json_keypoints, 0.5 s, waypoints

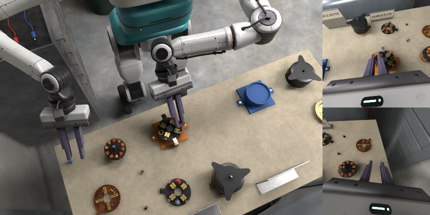R 500 -397 951, 60 -14 -79, -22 -97 0, 30. L 492 -47 936, 64 6 -77, 9 -100 0, 10. Base. Camera 747 -206 1788, -35 13 -93, 30 95 1
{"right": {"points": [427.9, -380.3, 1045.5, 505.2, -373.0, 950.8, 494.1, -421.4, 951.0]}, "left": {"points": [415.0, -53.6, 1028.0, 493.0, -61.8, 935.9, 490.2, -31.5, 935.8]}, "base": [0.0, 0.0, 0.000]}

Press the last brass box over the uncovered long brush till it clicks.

{"right": {"points": [421.0, -429.9, 1011.4, 500.7, -417.2, 919.2, 492.9, -466.3, 919.1]}, "left": {"points": [415.1, -53.4, 1028.3, 492.5, -56.6, 936.1, 490.7, -36.7, 936.0]}, "base": [0.2, 0.0, 0.000]}
